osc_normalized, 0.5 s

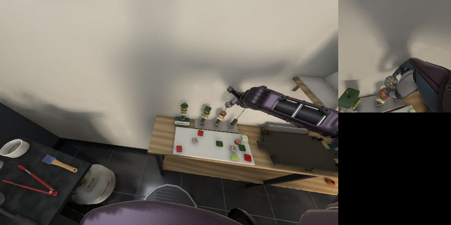R 556 -240 219, 21 26 -94, 82 -57 2, 20, tips 13 17 104, 13 61 105, 5 38 53, -8 35 47, -18 35 43. Base. Head 8 52. Camera 126 8 649, 61 9 -79, 14 -99 0

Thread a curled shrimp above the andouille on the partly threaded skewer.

[0.003, 0.005, -0.172, 0.000, 0.000, 0.000, 0.89, 0.000, 0.000, 0.000, 0.000, 0.000, 0.000, 0.000, 0.000, 0.000, 0.000, 0.000, 0.000, 0.000, 0.000, 0.000, 0.000, 0.000, 0.000, 0.000, 0.000]
